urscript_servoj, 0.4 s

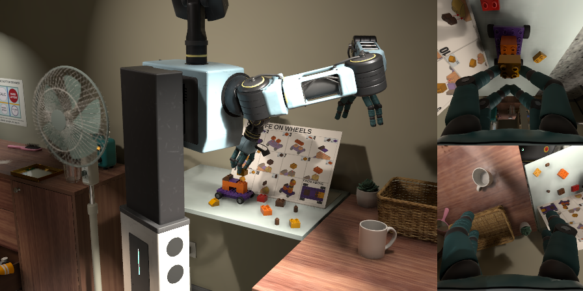R joints 113 52 -99 95 -76 98 132, 491 -257 387, 0 0 -100, 0 100 0, 112, tips 19 -66 131, 19 66 131, -19 66 131, -19 -66 131. L joints 89 35 -117 102 -98 86 -92, 405 208 131, -13 36 -92, -95 -32 1, 25, tips 19 20 130, 19 -21 131, -19 -4 130, -19 5 130. Torso joints 764. Base. Camera -842 -1188 721, 61 75 -26, 77 -64 0
servoj([1.9643, 0.9157, -1.7281, 1.6506, -1.3219, 1.7073, 2.3039]) # right
rq_move(0) # right
set_thumb([0.019, -0.066, 0.131]) # right
set_index([0.019, 0.066, 0.131]) # right
set_middle([-0.019, 0.066, 0.131]) # right
set_ring([-0.019, -0.066, 0.131]) # right
servoj([1.5484, 0.6062, -2.0358, 1.7809, -1.7056, 1.5041, -1.6020]) # left
rq_move(199) # left
set_thumb([0.019, 0.020, 0.130]) # left
set_index([0.019, -0.021, 0.131]) # left
set_middle([-0.019, -0.004, 0.130]) # left
set_ring([-0.019, 0.005, 0.130]) # left
set_torso([0.764])
set_base([0.000, 0.000, 0.0000])

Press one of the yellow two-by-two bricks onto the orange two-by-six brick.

servoj([1.5454, 0.6030, -2.0416, 1.7772, -1.7264, 1.4932, -1.6171]) # left
rq_move(233) # left
set_thumb([0.019, -0.005, 0.118]) # left
set_index([0.019, 0.019, 0.107]) # left
set_middle([-0.019, 0.028, 0.104]) # left
set_ring([-0.019, -0.028, 0.104]) # left
set_base([0.000, 0.000, -0.0002])
